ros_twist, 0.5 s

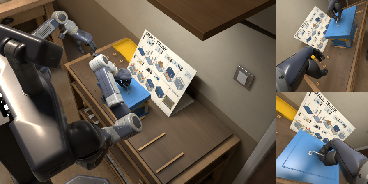R 453 153 192, -1 -1 -100, 99 -11 -1, 0, tips 15 44 123, 24 50 125, 5 50 124, -10 43 56, -22 42 51. L 416 453 220, -1 -1 -100, -76 65 0, 34, tips 15 -22 124, 24 -72 126, 6 -71 125, -10 -40 66, -22 -39 60. Base. Camera -33 -646 1222, 38 53 -76, 81 -59 0

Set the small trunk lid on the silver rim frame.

right_twist: {linear: {x: -0.001, y: 0.000, z: 0.001}, angular: {x: 0.03, y: 0.00, z: -0.07}}
right_gripper: {position: 0.000}
right_thumb: {thumb_x: 0.000, thumb_y: 0.000, thumb_z: 0.000}
right_index: {index_x: 0.000, index_y: 0.000, index_z: 0.000}
right_middle: {middle_x: 0.000, middle_y: 0.000, middle_z: 0.000}
right_ring: {ring_x: 0.000, ring_y: 0.000, ring_z: 0.000}
right_little: {little_x: 0.000, little_y: 0.000, little_z: 0.000}
left_twist: {linear: {x: 0.000, y: 0.000, z: 0.000}, angular: {x: 0.00, y: 0.00, z: 0.00}}
left_gripper: {position: 0.035}
left_thumb: {thumb_x: 0.000, thumb_y: 0.000, thumb_z: 0.000}
left_index: {index_x: 0.000, index_y: 0.000, index_z: 0.000}
left_middle: {middle_x: 0.000, middle_y: 0.000, middle_z: 0.000}
left_ring: {ring_x: 0.000, ring_y: 0.000, ring_z: 0.000}
left_little: {little_x: 0.000, little_y: 0.000, little_z: 0.000}
cmd_vel: {linear: {x: 0.000, y: 0.000}, angular: {z: 0.000}}
